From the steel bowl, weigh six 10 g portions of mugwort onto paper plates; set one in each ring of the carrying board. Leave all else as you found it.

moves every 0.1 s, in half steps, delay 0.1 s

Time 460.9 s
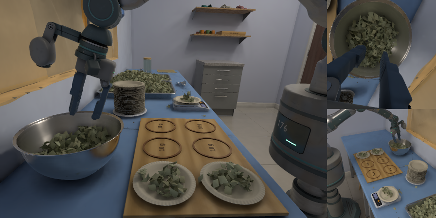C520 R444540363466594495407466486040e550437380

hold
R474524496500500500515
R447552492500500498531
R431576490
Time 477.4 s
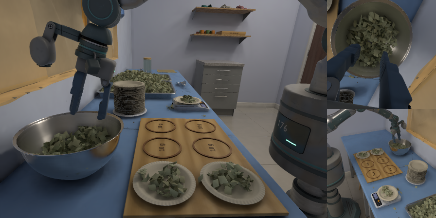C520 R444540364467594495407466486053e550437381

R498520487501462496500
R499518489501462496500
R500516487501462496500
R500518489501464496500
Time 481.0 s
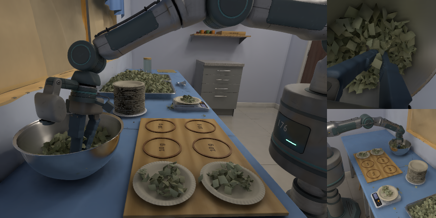C520 R443566358488595471464468412010e539469386

R495474502505534511500
R493474504506536512500
R491472505504536514500
R490474507502534513500
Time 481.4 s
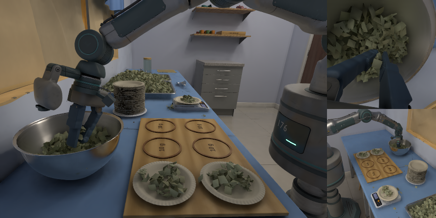C520 R441560359475594476449466421010e542457384

R492474506499532516500
R491474505499532517500
R490472504497532520500
R490472505495530517500
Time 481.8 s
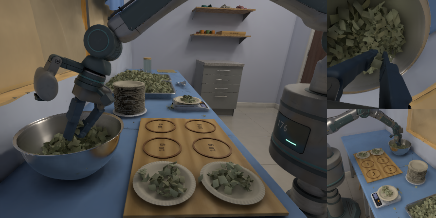C520 R439556360461590483436460434010e545448382

R491472505492528519500
R491472506491528520500
R492474505489526521500
R491472504488526521500
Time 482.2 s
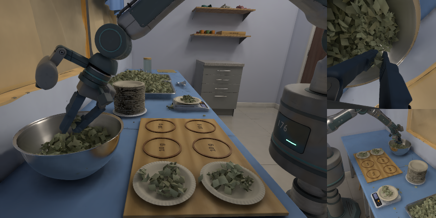C520 R436551361446583487431448450010e548441381

R491472505485524522500
R492472503482522521500
R492472505482522521500
R492472506481520521500
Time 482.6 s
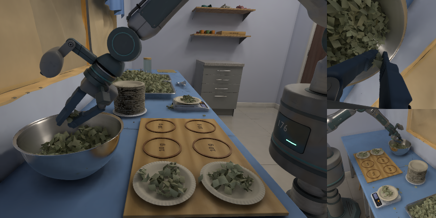C520 R434545361433574489432434468010e550437380

R490472506477520523500
R493472505477516521500
R495482503483510513500
R500490502
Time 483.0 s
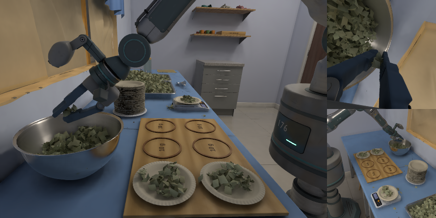C520 R432540362422561489440421488010e551435380

hold
hold
hold
hold
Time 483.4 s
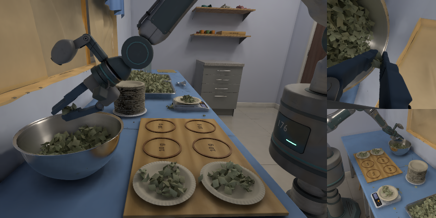C520 R432540362420559488441419492010e551435381

hold
hold
hold
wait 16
R504494515500502502500
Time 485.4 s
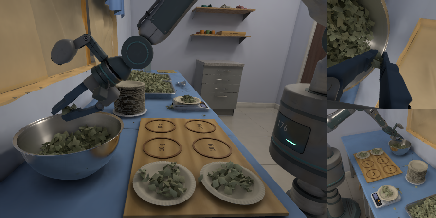C520 R432540362420559488441419491010e551435381

R506490531500504502500
R508484556500508500500
R511478574500510500500
R517472597500514500500
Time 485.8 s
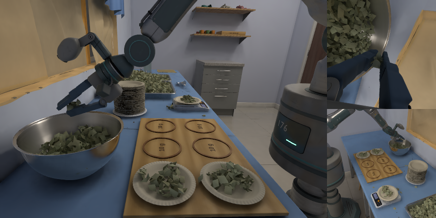C520 R433538369420559491441419494010e552433383

R522468611500516500500
R527466618500516500500
R529468617500516500500
R532470617500516500500
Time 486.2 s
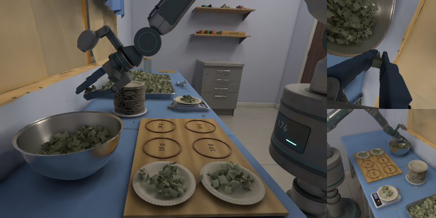C520 R437532391419559499441419500010e555427392

R537474614502518500500
R542478615502518500500
R545484613500518500500
R549490614500518498500
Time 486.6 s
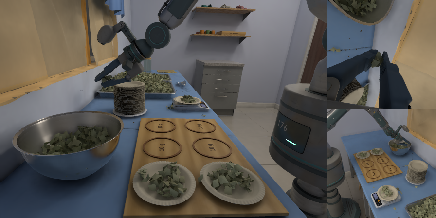C520 R444528414419559508442419506010e560421401

R550494613500518500500
R555496609502520500500
R560498607502520500500
R564496605502520500500
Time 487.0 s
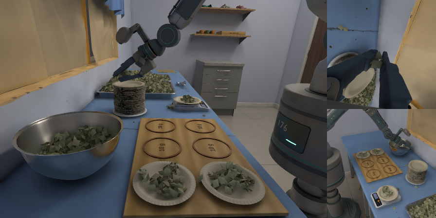C520 R454527436421559518443419514010e565417410

R568498604500518500500
R571498600500518500500
R574496598500520500500
R576496594502520499500
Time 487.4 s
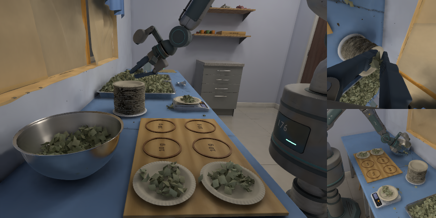C520 R467527457424559527445419521010e570414419

R580496593502520499500
R585500590502520499500
R587504587500520500500
R589512582500520500500
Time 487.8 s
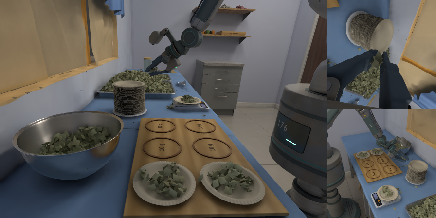C520 R483527476428559537448419527010e577411426

R589522578502520499500
R590536572502520499500
R588546567502520499500
R591554561500520500500
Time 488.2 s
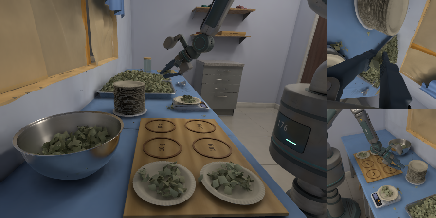C520 R500533492434559546452419534010e581412434

R590556558500518500500
R593558554500518500500
R589558550502518499500
R574564538501516499500
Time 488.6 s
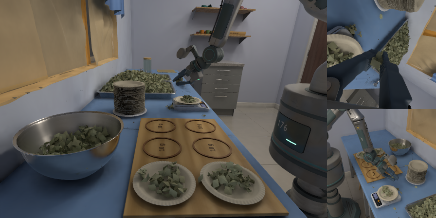C520 R518545504440559554457419540010e583418445

R553564524500510497500
R530548507489506489500
R516522498479502479503
R507502493473502474500
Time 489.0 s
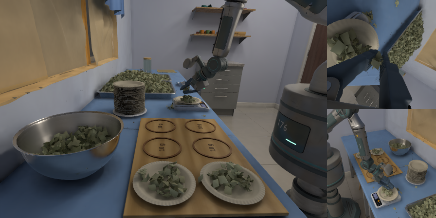C520 R527557508446564555456423546010e582425453

R508500491471500472522
R497494500470500471500
R489486509470500471523
R479486519471500472500
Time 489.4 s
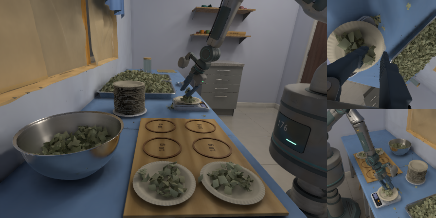C520 R527557508461583540442444559037e585420450

R479492519473500474510
R489496514481500482500
hold
hold
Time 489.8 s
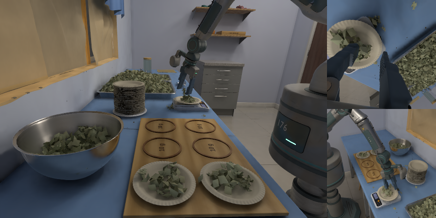C520 R524556512474593526435463567056e583422451

R503496497
hold
hold
hold
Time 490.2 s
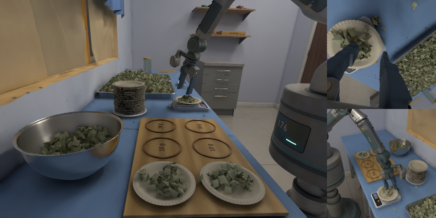C520 R524556512474593526435463567056e583422451

hold
R501496496
hold
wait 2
R526484475500500500504
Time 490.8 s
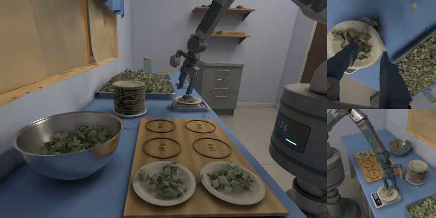C520 R524556511474593527435463567056e583422451

R554472452499500499510
R578474430
R586490425497502497506
R590502420
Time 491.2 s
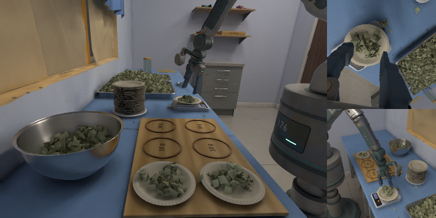C520 R532552504474593526435463567066e588415447

R584502426496502496500
R557500449
R525500479
hold
